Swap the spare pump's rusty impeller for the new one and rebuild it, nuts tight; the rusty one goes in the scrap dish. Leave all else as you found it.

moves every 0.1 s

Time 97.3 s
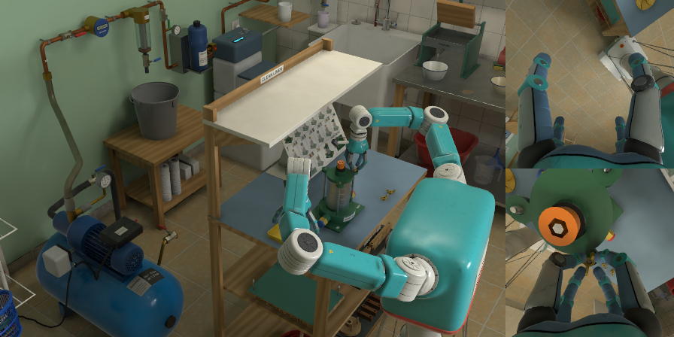C533 R597818740500600500558500581019t500484623i517500623m500516623r484500623e668775751 L532793616500600501546500589126t500573623i573500623m500427623r427500623e530757545

R501499500500445500500
R501499500500445500500
R501499500501445500500e501500500
R501498500500445500500
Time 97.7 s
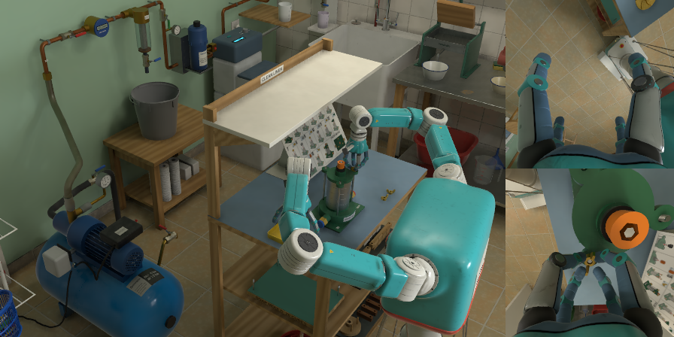C533 R597818740500600500479500598019t500484623i517500623m500516623r484500623e668776751 L532793616500600501546500589126t500573623i573500623m500427623r427500623e530757545

R501498500500445500500
R501499500500445500500
R501499500500445500500
R501499500500445500500
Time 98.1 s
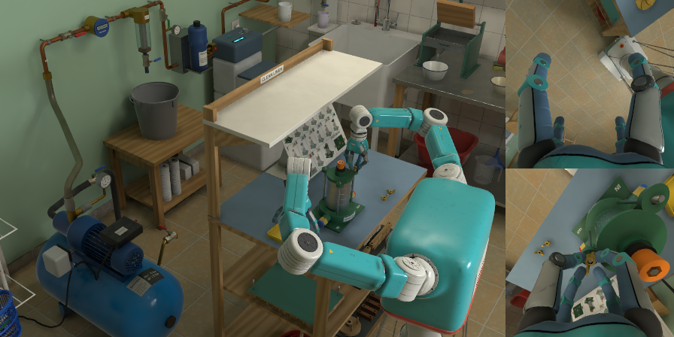C533 R597818740500600500415500552019t500484623i517500623m500516623r484500623e668777752 L532793616500600501546500589126t500573623i573500623m500427623r427500623e530757545

R501497499501450500500i498500500
R501489499501476500500e497494499
R501481499500506500500
R501484500500532500500
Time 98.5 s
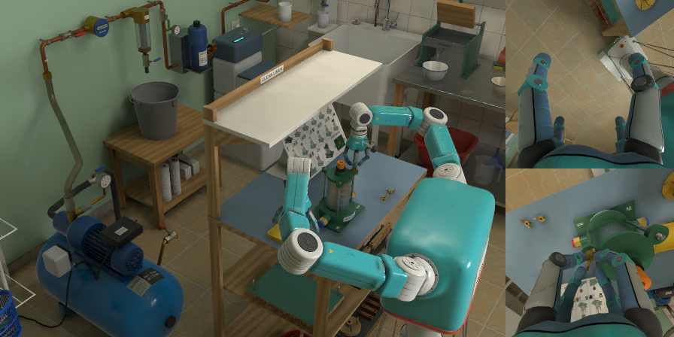C533 R597814740500600500402500518019t500484623i517500624m500516623r483500623e667776751 L532793616500600501546500589126t500573623i573500623m500427623r427500623e530757545

R501494499500547500500
R500499500500553500500i500500499
R500499500500554501500i501500500
R501498499500555501500i501500500
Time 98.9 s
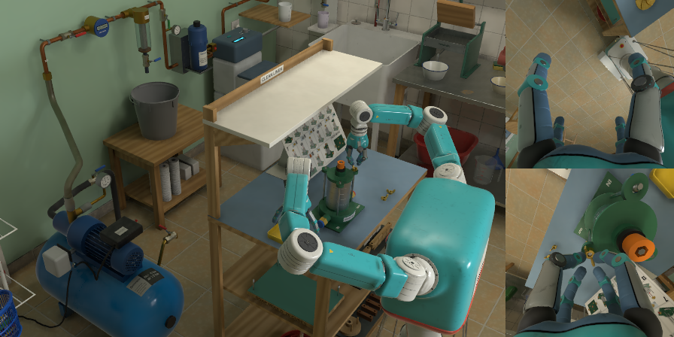C533 R597813740500600500441500581019t500484623i516500623m500516623r483500623e667775751 L532793616500600501546500589126t500573623i573500623m500427623r427500623e530757545

R501498499499555501500
R501499500499554500500
R501499500500555500500e501495499
R501498499500555500500
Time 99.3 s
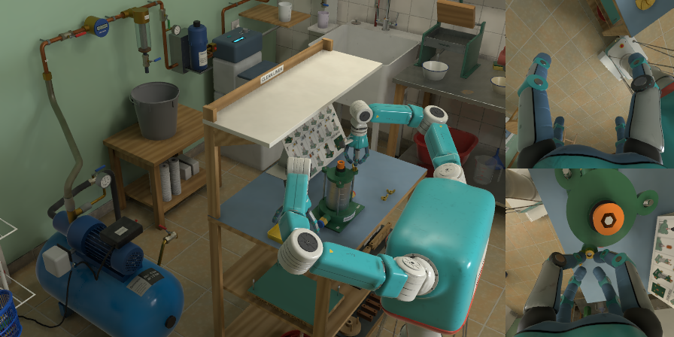C533 R597813740500600500508500600019t500484623i516500623m500516623r483500623e667773751 L532793616500600501546500589126t500573623i573500623m500427623r427500623e530757545

R501498499500555501500
R501499500500554501500
R501499500500554500500
R500499499500555500500
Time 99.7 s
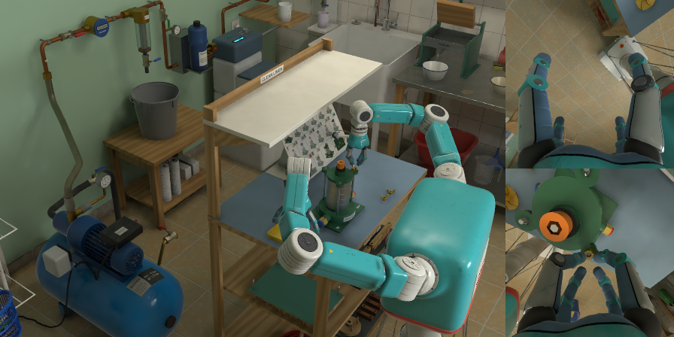C533 R597813740500600500585500553019t500484623i516500623m500516623r483500623e668772751 L532793616500600501546500589126t500573623i573500623m500427623r427500623e530757545

R500499499500555500500
R501498499500555501500e501493498
R501498500500555501500
R501498500500554500500
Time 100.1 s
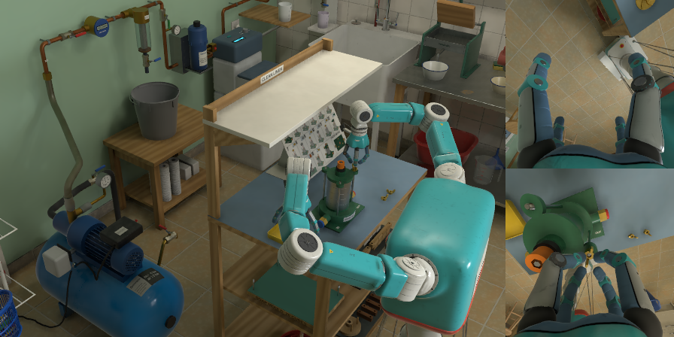C533 R597813740500600501597500475019t500484623i516500623m500516623r483500623e668770750 L532793616500600500546500589126t500573623i573500623m500427623r427500623e530757545

R501499500499554500500
R501499499499555500500
R501499499500555500500
R500498499500555500500
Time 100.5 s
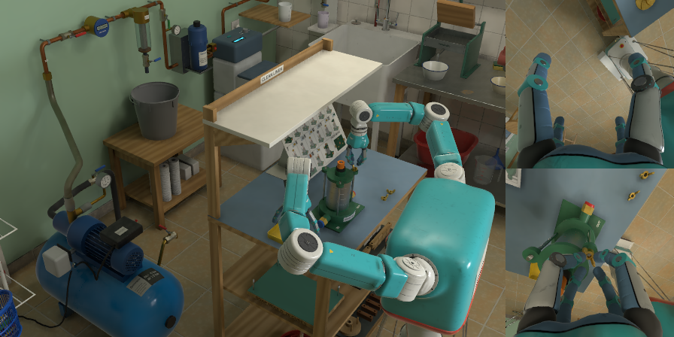C533 R597813740501600500548499412019t500484623i516500623m500516623r483500623e668770750 L532793616500600501546500589126t500573623i573500623m500427623r427500623e530757545

R500498500500555501500
R501499500500555500500
R501501500500551500500
R501509499500532500500e503499500
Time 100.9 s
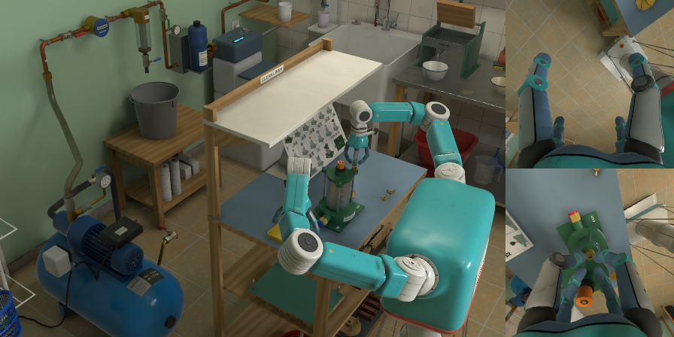C533 R597813740500600500470500405019t500484623i516500623m500516623r483500623e668770750 L532793616500600501546500589126t500573623i573500623m500427623r427500623e530757545

R501516499e502500500
R501512500e500501500
R501503500500500500500e499501500
Re500500500
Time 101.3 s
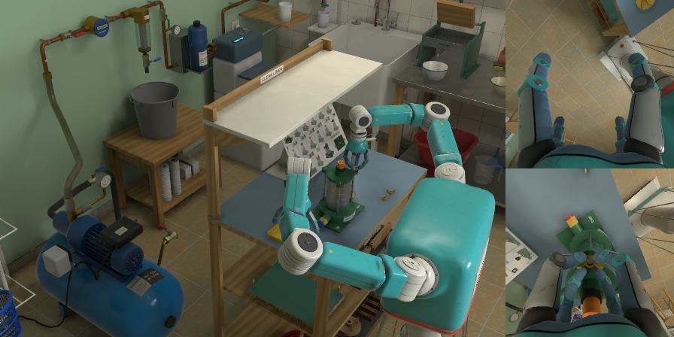C533 R597818740501600500461500408019t500484623i516500623m500516623r483500623e669770750 L532793616500600500546500589126t500573623i573500623m500427623r427500623e530757545

hold
R500499500500496500500
R500499500500477500500
R501499500500456500500
